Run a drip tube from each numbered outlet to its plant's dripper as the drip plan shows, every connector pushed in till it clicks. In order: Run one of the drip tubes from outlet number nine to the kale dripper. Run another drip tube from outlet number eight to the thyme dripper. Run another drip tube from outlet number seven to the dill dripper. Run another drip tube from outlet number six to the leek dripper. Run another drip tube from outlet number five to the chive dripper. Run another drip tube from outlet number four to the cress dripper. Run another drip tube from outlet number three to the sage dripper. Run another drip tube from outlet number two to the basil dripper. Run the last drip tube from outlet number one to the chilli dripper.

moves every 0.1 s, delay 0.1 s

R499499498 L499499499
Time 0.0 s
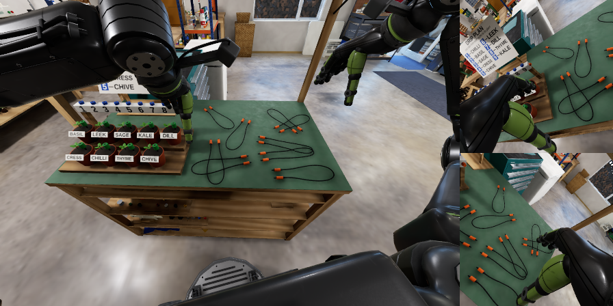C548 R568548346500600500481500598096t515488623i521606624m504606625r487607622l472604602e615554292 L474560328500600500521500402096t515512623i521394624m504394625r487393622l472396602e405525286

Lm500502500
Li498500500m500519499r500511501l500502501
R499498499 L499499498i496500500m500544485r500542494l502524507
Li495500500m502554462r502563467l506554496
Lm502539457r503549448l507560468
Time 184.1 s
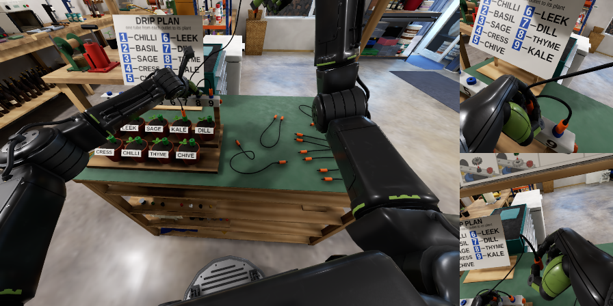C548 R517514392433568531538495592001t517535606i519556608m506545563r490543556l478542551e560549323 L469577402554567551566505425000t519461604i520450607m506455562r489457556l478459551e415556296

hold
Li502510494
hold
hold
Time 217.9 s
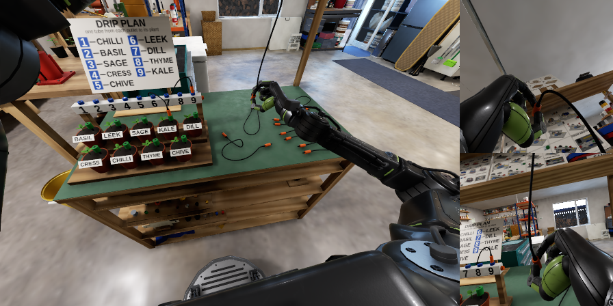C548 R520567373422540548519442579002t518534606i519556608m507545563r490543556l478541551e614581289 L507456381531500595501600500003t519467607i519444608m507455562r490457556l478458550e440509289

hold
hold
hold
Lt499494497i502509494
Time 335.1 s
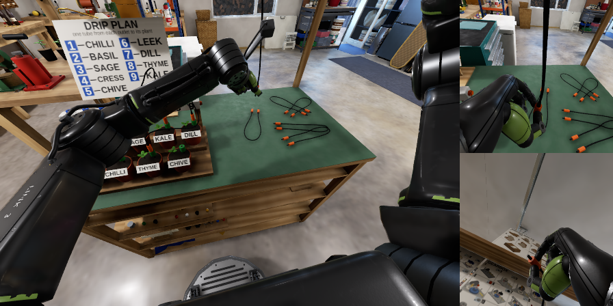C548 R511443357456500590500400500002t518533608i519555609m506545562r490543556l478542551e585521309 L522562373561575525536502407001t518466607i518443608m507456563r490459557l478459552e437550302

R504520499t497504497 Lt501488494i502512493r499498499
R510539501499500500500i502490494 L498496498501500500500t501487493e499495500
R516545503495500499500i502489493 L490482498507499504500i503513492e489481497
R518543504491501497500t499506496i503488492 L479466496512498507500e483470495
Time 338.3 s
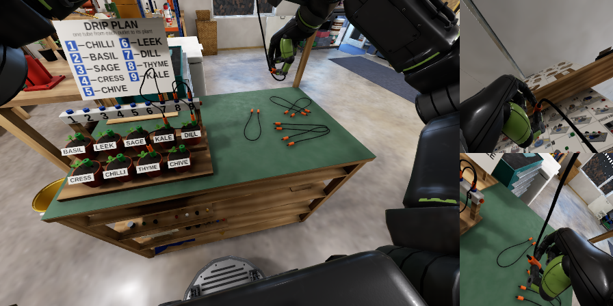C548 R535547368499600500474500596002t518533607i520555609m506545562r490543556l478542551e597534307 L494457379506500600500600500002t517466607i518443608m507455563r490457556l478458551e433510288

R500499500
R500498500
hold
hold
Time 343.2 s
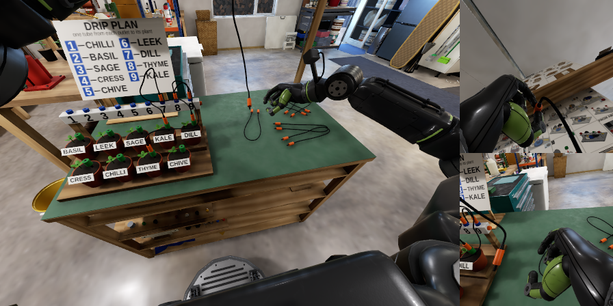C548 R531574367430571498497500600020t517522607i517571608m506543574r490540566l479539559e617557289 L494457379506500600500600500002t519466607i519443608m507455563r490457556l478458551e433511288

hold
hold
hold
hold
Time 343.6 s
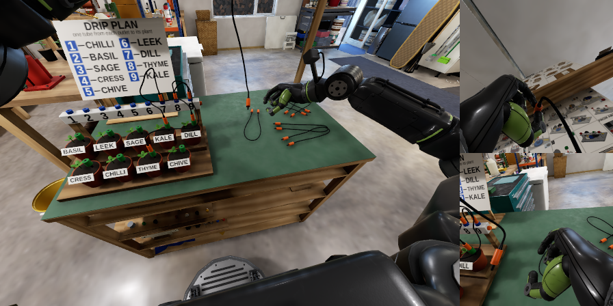C548 R531574367430571498497500600020t517522607i517571608m506543574r490540566l479539559e617557289 L494457379506500600500600500002t519466607i519443608m507455563r490457556l478458551e433511288

hold
hold
Lt501486493
hold
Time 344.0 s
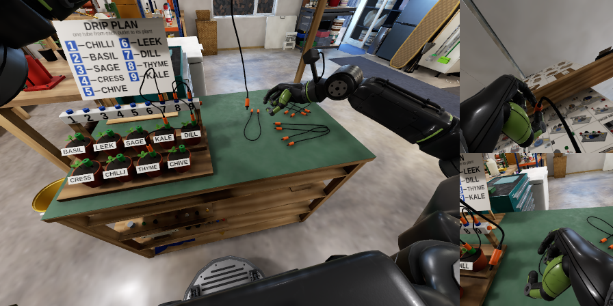C548 R531574367430571498497500600020t517522607i517571608m506543574r490540566l479539559e617557289 L494457379506500600500600500002t519466607i519443608m507455563r490457556l478458551e433511288

hold
hold
hold
hold
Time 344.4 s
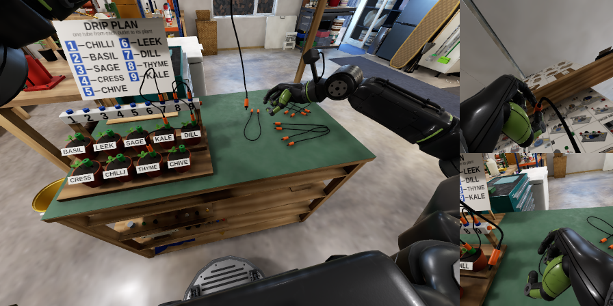C548 R531574367430571498497500600020t517522607i517571608m506543574r490540566l479539559e617557289 L494457379506500600500600500002t519466607i519443608m507455563r490457556l478458551e433511288

hold
hold
hold
hold
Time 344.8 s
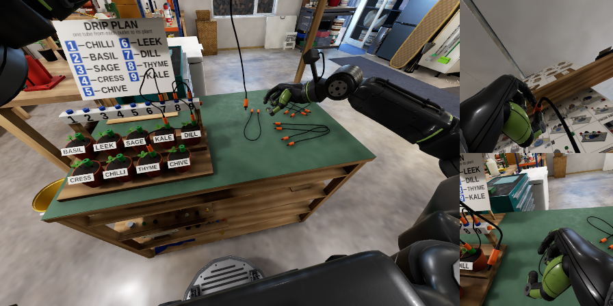C548 R531574367430571498497500600020t517522607i517571608m506543574r490540566l479539559e617557289 L494457379506500600500600500002t519466607i519443608m507455563r490457556l478458551e433511288

hold
hold
hold
hold
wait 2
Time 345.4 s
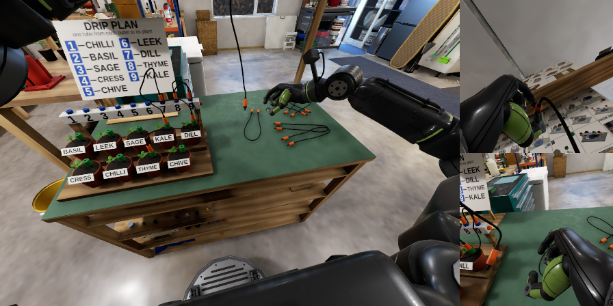C548 R531574367430571498497500600020t517522607i517571608m506543574r490540566l479539559e617557289 L494457379506500600500600500002t519466607i519443608m507455563r490457556l478458551e433511288

hold
R498497498493501501500
R498495497485501501500e494493510
R497494496482501501500
R497494495483501501500
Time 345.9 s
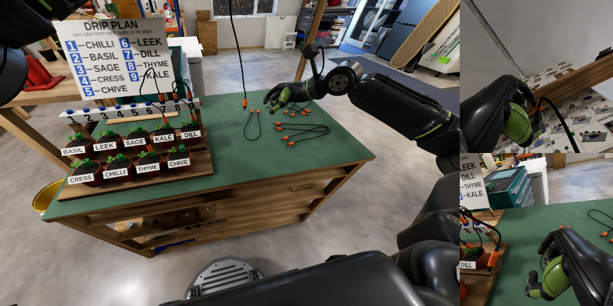C548 R531573366428569489498515599020t517522607i517571608m506543574r490540566l479539559e615555292 L494457379506500600500600500002t519466607i519443608m507455563r490457556l478458551e433511288

R497495495483501501500
R497495496482501501500
R497495495482501501500
R497495495483501500500
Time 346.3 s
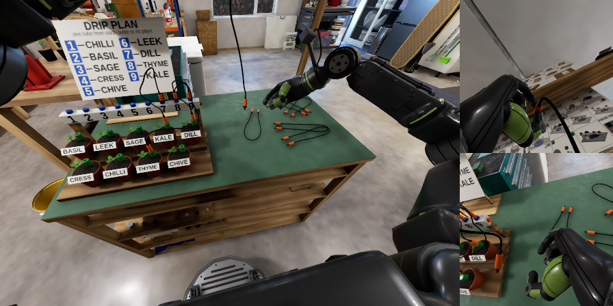C548 R530571364427563474500538593020t517522607i517571608m506543574r490540566l479539559e612553296 L494456379506500600500600500002t519466607i519443608m507455563r490457556l478458551e433510288

R497495495483500500500
R497495495482501501500
R497496496482501501500
R498496496483501501500
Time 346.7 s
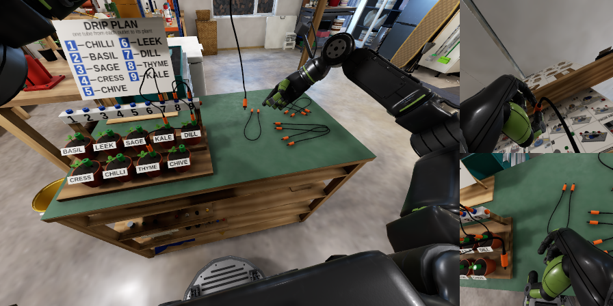C548 R529569362425553459500561579020t517522607i517571608m506543574r490540566l479539559e607552301 L494457379506500600500600500002t519466607i519443608m507455563r490457556l478458551e433510288

R498496495483501501500 Lt500486492
R497496495482501501500
R497496495482501501500
R497497495484501501500
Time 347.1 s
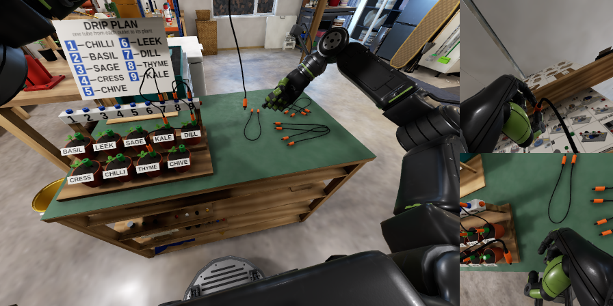C548 R528567360423538448500580560020t517522607i517571608m506543574r490540566l479539559e602552306 L494456379506500600500600500002t518466607i518443608m507455563r490457556l478458551e433510288

R498497496490500500500
hold
R499499498500500500500
hold
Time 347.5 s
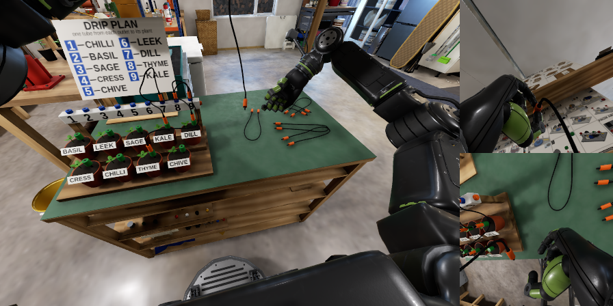C548 R528566359423529443499589546020t517522607i517571608m506543574r490540566l479539559e599552308 L494457379506500600500600500002t518466607i518443608m507455563r490457556l478458551e433510288

hold
hold
hold
hold
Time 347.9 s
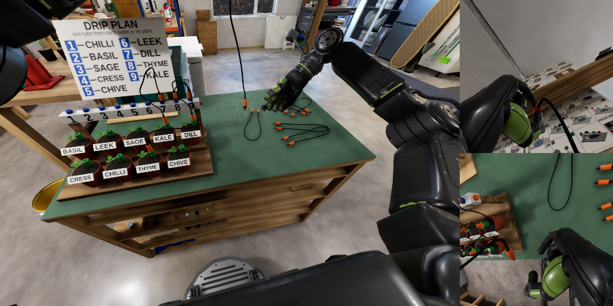C548 R528567359423529444499589547020t517522607i517571608m506543574r490540566l479539559e599552308 L494456379506500600500600500002t518466607i518443608m507455563r490457556l478458551e433510288

hold
hold
hold
R479500502498495498500e479493514
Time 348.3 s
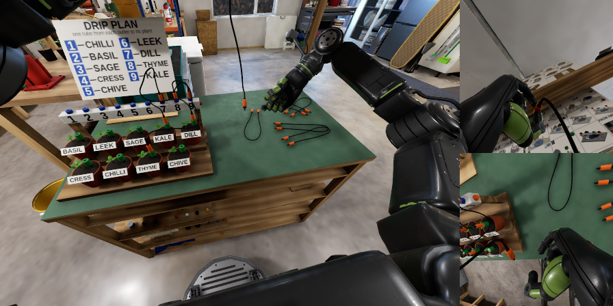C548 R528567359423529444499588547020t517522607i517571608m506543574r490540566l479539559e599552308 L494456379506500600500600500002t518466607i518443608m507455563r490457556l478458551e433510288

R460501505496492496500
R459500504497494497500
R471500501498497499500
R487498498
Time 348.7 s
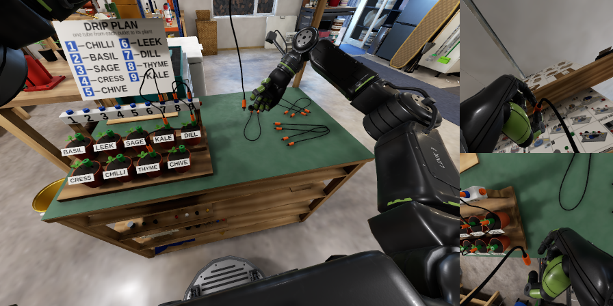C548 R516568360429529436499590543020t517522607i517571608m506543574r490540566l479539559e587550315 L494457379506500600500600500002t518466607i518443608m507455563r490457556l478458551e433511288

R497498497
hold
hold
hold
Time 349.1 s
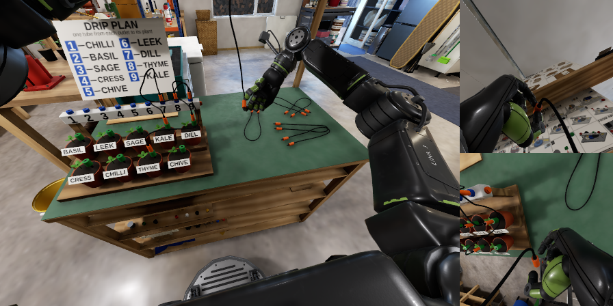C548 R512568360429528436498591542020t517522607i517571608m506543574r490540566l479539559e585550317 L494457379506500600500600500002t518466607i518443608m507455563r490457556l478458551e433511288

hold
hold
R499499498
hold
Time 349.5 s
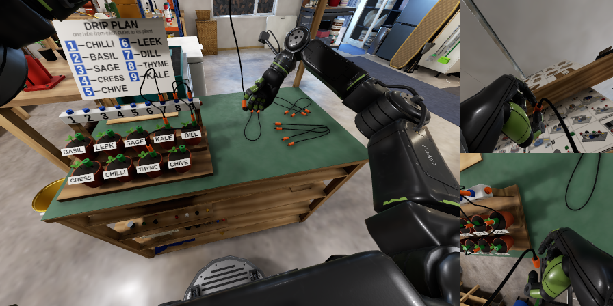C548 R512568360429528436498591542020t517522607i517571608m506543574r490540566l479539559e585550316 L494457379506500600500600500002t518466607i518443608m507455563r490457556l478458551e433511288

hold
hold
R497500498t500505499i500495500
R496501498
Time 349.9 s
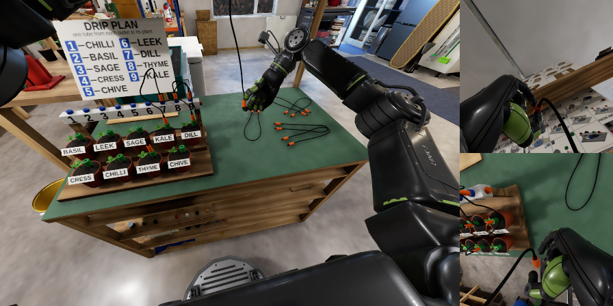C548 R512568360429528436498591542020t517522607i517571608m506543574r490540566l479539559e585550317 L494457379506500600500600500002t518466607i518443608m507455563r490457556l478458551e433511288

Rt500504500i500495500
Rt500502500i500495500
R499499498i500495500
Rt501502500i501495500
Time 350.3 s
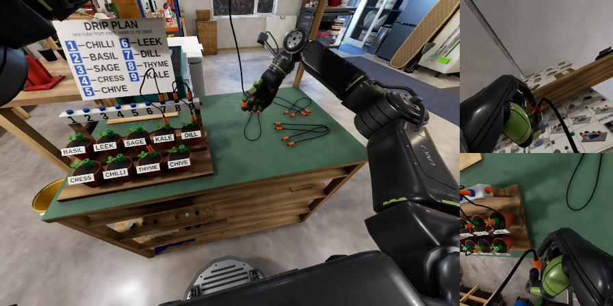C548 R511568360429528436498591542012t517527606i517565608m506543574r490540566l479539559e585550317 L494457379506500600500600500002t518466607i518443608m507455563r490457556l478458551e433511288

Rt501503500i501495500
Rt500504500i500495500
Rt500504500i501495500
Rt500504500i501495500
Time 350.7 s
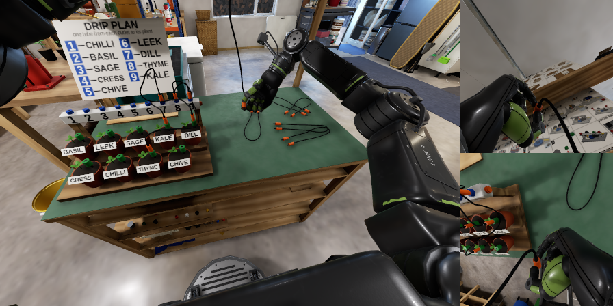C548 R511568360429528436498591542006t518530606i518559608m506543574r490540566l479539559e585550317 L494457379506500600500600500002t518466607i518443608m507455563r490457556l478458551e433511288

Rt500500499i500499500
Rt500502498i500497497m500500499
Rt501505497i501495496m500500497r500500497l501501498
Rt501507497i501493496
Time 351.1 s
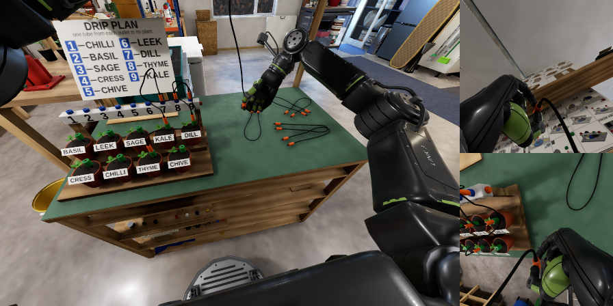C548 R511568360429528436498591542003t517532606i519557608m506543574r490540566l479539559e585550317 L494457379506500600500600500002t518466607i518443608m507455563r490457556l478458551e433511288

Rm500500497r500500497l501500497
Rt500507497i502491496m500500497r500500497l500500498
R500499498m500500497r500500497l500500498
Rm500500497r500500497l500500498
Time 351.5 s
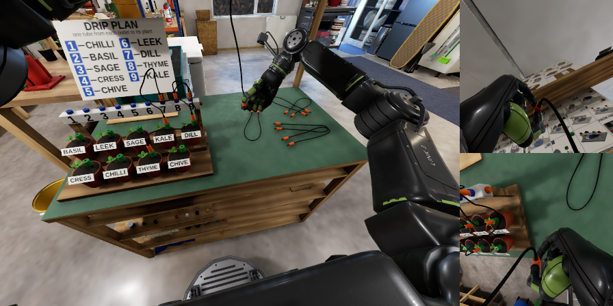C548 R511568360429528436498591542001t518534606i519557608m506543570r490540562l479539556e585550317 L494457379506500600500600500002t518466607i518443608m507455563r490457556l478458551e433511288

R500498498
Rm500500497r500501497l500501498
hold
Rm500500497l500501498
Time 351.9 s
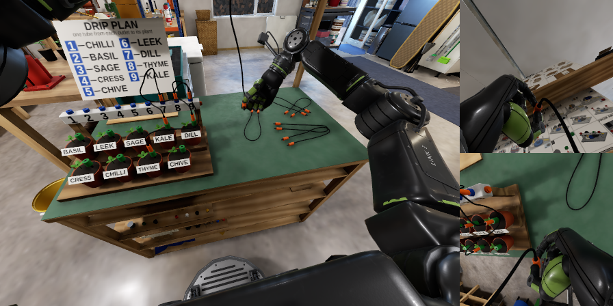C548 R512568360429528436498591542001t518534606i520557609m506544566r490540559l479540554e585550316 L494457379506500600500600500002t518466607i518443608m507455563r490457556l478458551e433511288

R502493500502501498500 L498506498497500497500t501488493i502511493
R506482504506504497500m500501498r499501499l500501498 L496518497492500491500t501489494i502511494
R509473506509505496500 L495526497489499487500i502510494
R511471506510506496500 L495528497488499487500t501490494
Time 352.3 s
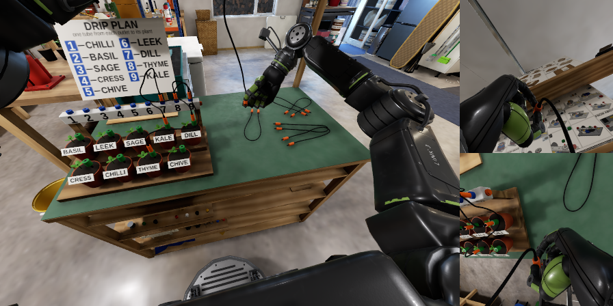C548 R513565361428532439501589545001t518534606i520557609m506544563r490541557l478541552e586548316 L493461379507505600506600494002t518466607i518443609m507455563r490457556l478458551e432512289

R511471506510506496500m500501500r500502499 L495529498487499487500t501491495i502509494e499508504
R510472506509506496500 L494529498487499486500e499507503
R509472506509506495500 L494529498487499486500i502509495e499509504
R510472506510506495500 L494529498487499486500e500510505
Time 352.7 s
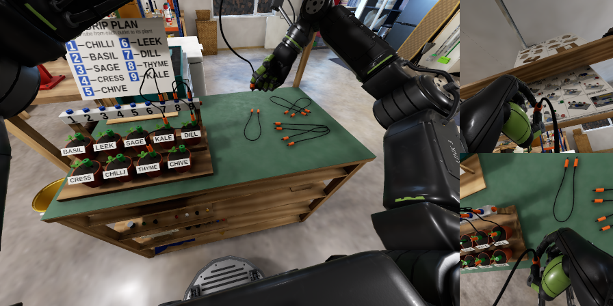C548 R518552365425547452513580558002t518534606i520557609m506545563r490543556l478542551e588539313 L491477378509524597529592474002t518466607i518443608m507455563r490457556l478458551e431516291

R510471505510505496500 L495529499487499486500e501510506
R510471505509505496500 L495529499487499487500e501511506
R510472506509506496500 L495529498488499487500e499511505
R509473506509506496500 L494529498488499486500
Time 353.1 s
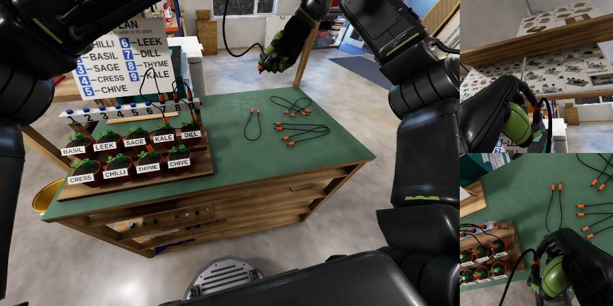C548 R523540369426557466523570568002t518534606i520557609m506545563r490543556l478542551e589531311 L490491378514540590547577458002t518466607i519443609m507455563r490457556l478458551e430521293

R509472505510506496500 L494529499487499486500
R509472505510506496500 L494529499487499487500
R509472506509506496500e497482494 L495529498487499487500
R509472506509506495500 L494530499487499486500
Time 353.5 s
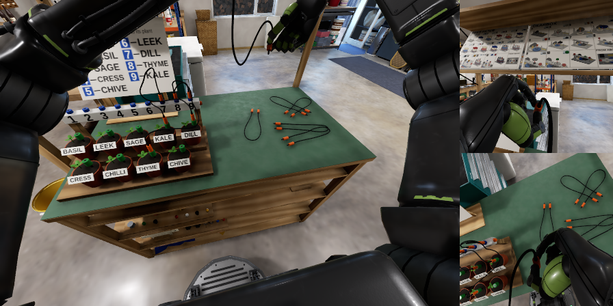C548 R528529373427566482534558574002t518534606i520557609m506545563r490543556l478542551e588524309 L488505378523553582562557446002t518466607i519443609m507455563r490457556l478458551e429527296

R509472505510505495500 L494529499488499486500
R509472505509505496500 L494530499488499487500e496514503
R509473506509506496500 L494530499487500487500
R509473505510506496500 L493529499487499486500
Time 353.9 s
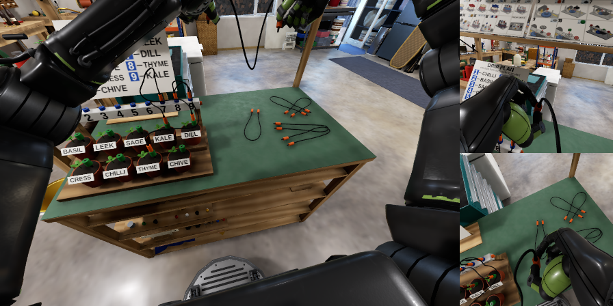C548 R533518376430572495542547578002t518534606i520557609m506545563r490543556l478542551e587519307 L487517378533561572571535439002t518466607i519443609m507455563r490457556l478458551e428532297

R509472505510506496500 L493529499487499486500
R509472506509506496500 L494530499488499487500
R506479504507505497500 L495523499491500490500
R502490501504502498500 L497511499495500495500
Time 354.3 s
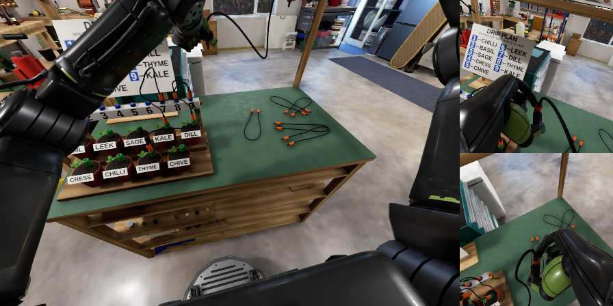C548 R537507380435575511552533579002t518534606i520557609m506545563r490543556l478542551e584513305 L485531378545565561576507436002t518466607i519443609m507455563r490457556l478458551e425541299

Rt501506497i501491494
L500498498
hold
hold
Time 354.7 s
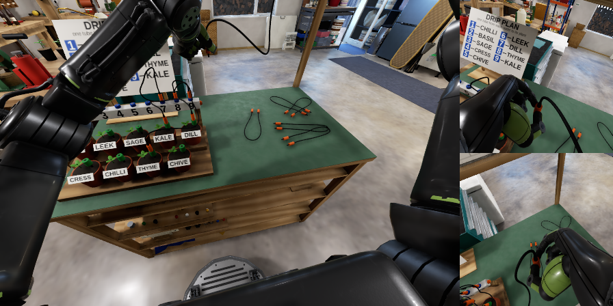C548 R538505381437576515554529579002t519534606i520557608m506545563r490543556l478542551e584512304 L485534377548566558576501436002t518466607i519443609m507455563r490457556l478458551e425543299

hold
R498499498
hold
hold
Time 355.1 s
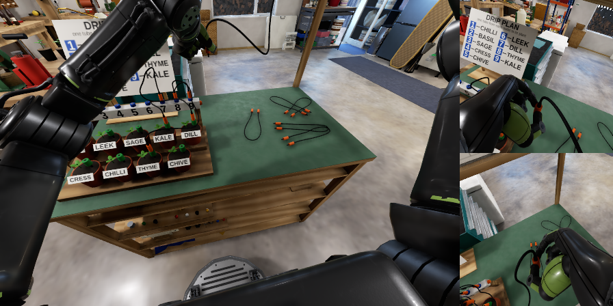C548 R538505381437576515554529579002t519534606i520556608m506545563r490543556l478542551e584512304 L484534377548566558576501436002t518466607i519443609m507455563r490457556l478458551e425543299

hold
hold
B500503505
B501511518
Lt502491496 B502522535
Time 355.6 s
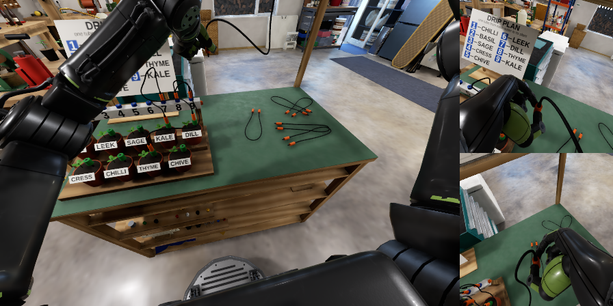C548 R538505381436576515554529579002t519534606i520556608m506545563r490543556l478542551e584512304 L484534377548566558576501436002t518466607i519443609m507455563r490457556l478458551e425543299

B502532550
B502538558
B502539559
B501534553
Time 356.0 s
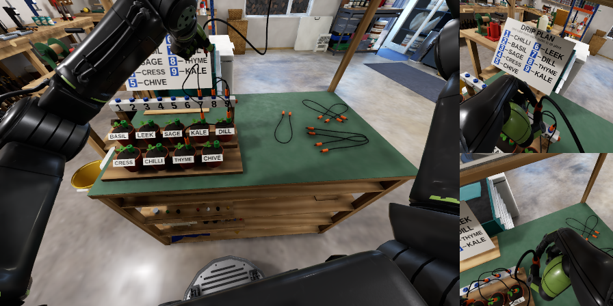C548 R536505381437576515554529579002t519534606i520556608m506545563r490543556l478542551e587512302 L483534377548566558577500436002t518466607i519443609m507455563r490457556l478458551e428543300

B501525539
B501514522
hold
hold
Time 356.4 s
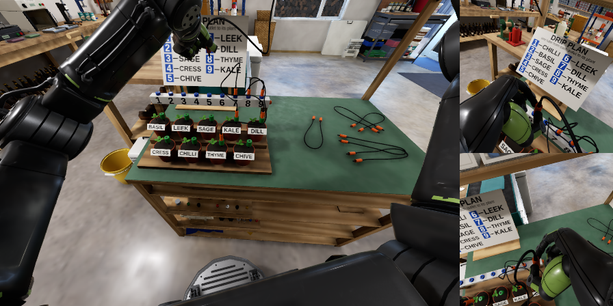C548 R539504380437576515554529579002t519534606i520556608m506545563r490543556l478542551e586512304 L485534377548566558576500435002t518466607i519443609m507455563r490457556l478458551e427542299

hold
hold
hold
hold
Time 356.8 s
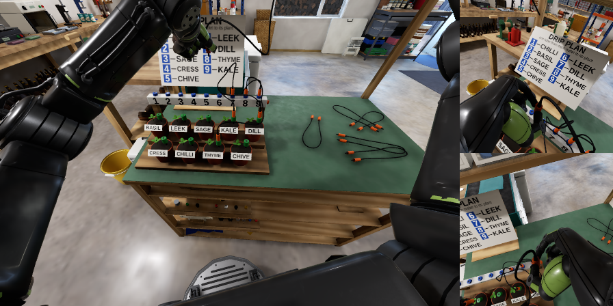C548 R538505381437576515554529579002t519534606i520556608m506545563r490543556l478542551e583512304 L484534377548566558576501436002t518466607i519443609m507455563r490457556l478458551e424542299

hold
hold
hold
hold
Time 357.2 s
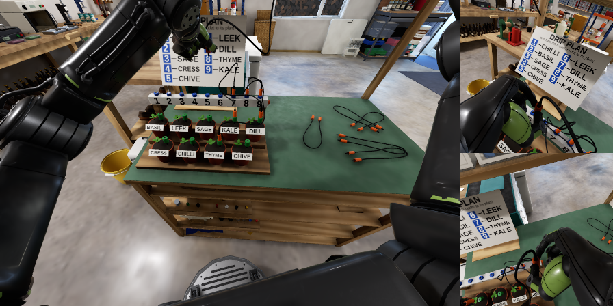C548 R538505381437576515554529579002t519534606i520556608m506545563r490543556l478542551e584512304 L485534377548566558576501436002t518466607i519443609m507455563r490457556l478458551e425543299

hold
hold
hold
Rt501506498
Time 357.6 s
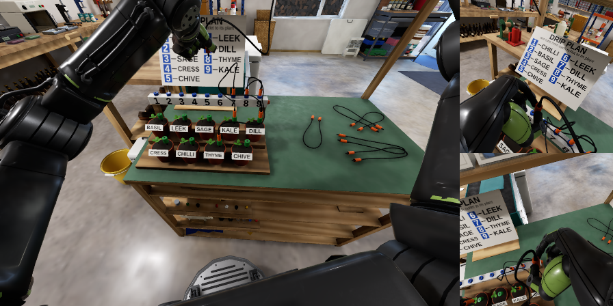C548 R538505381437576515554529579002t519534606i520556608m506545563r490543556l478542551e584512304 L484534377548566558576501436002t518466607i519443609m507455563r490457556l478458551e425543299

hold
L499500499
R500503503502501499500 L498513505
R500508510504503498500 L495531514
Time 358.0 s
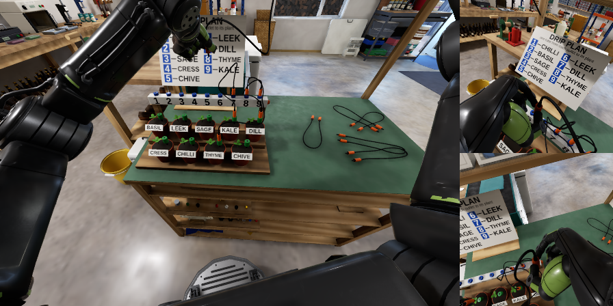C548 R538505381437576515554529579002t519533607i520556608m506545563r490543556l478542551e584512304 L484535378548566558576501436002t518466607i519443609m507455563r490457556l478458551e425543299

R501512514505503498500 L494542519
R502512515506503498500 L494544520500500499500
R502512514506504498500 L499544520e501523500
R501511513506504497500 L504542520e507520501
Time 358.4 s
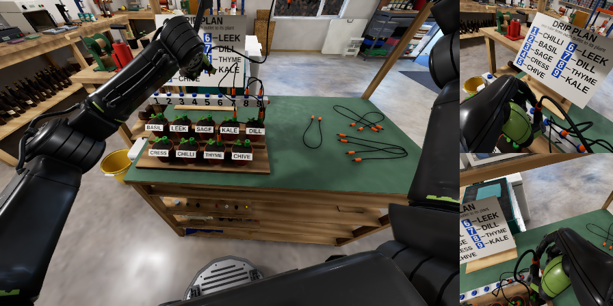C548 R539510388440577524559521578002t519533607i520556608m506545563r490543556l478542551e586516305 L483553387548566557576500436002t518466607i519443609m507455563r490457556l478458551e424553299

R501508508504503498500 L508536518e512516502
L510529515
R499498499501500500500 L507516508
L502505501
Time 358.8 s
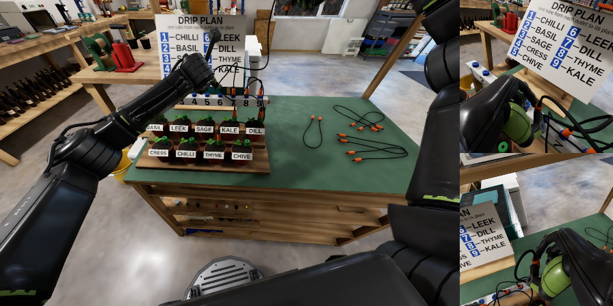C548 R540513392443577530562516577002t519533607i520556608m506545563r490543556l478542551e587518306 L486568394548566557576500435002t518466607i519443609m507455563r490457556l478458551e428560300

L499499499
hold
R499499498
hold
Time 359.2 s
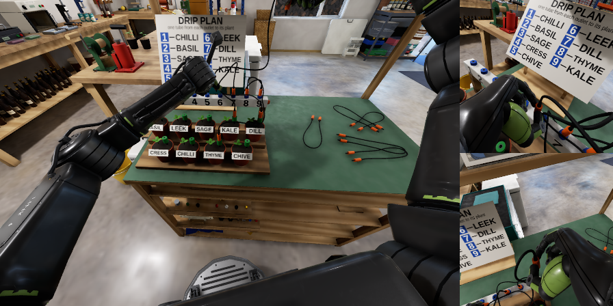C548 R540513392443577530561515577002t519533607i520556608m506545563r490543556l478542551e587518306 L487569395548566558576500435002t518466607i519443609m507455563r490457556l478458551e429561300

hold
L504505506498501502500
L510514515495501504500
L510514514496500503500e524491504
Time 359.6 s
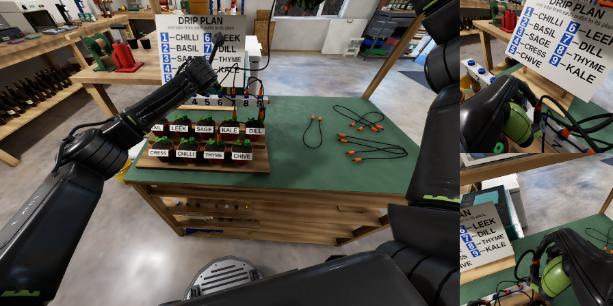C548 R540513392443577530562515577002t519533607i520556608m506545563r490543556l478542551e587518306 L488571397547568555576500435002t518466607i519443609m507455563r490457556l478458551e431560301

L504508505e509492502
L499503500500500500500e500494500
L498502498e499495500
L498504498e500498500
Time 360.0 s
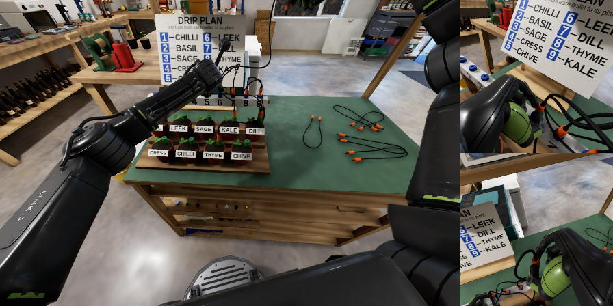C548 R540513392443577530561516577002t519533607i520556608m506545563r490543556l478542551e586518306 L490575400546571554576500435001t519466607i519444608m507455563r490457556l478458551e436557301

L499504498t499491495e500498500
L500504499e501497500
Le502500500
hold
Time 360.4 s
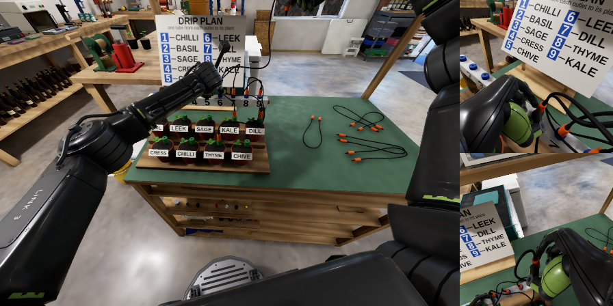C548 R540514392443577530561516577002t519533607i520556608m506545563r490543556l478542551e587518306 L490576400546571554576500435001t518466607i519444608m507455563r490457556l478458551e436556302

hold
hold
L500500499t500492496i501507496
L500499499t500497498i500503498e501494500
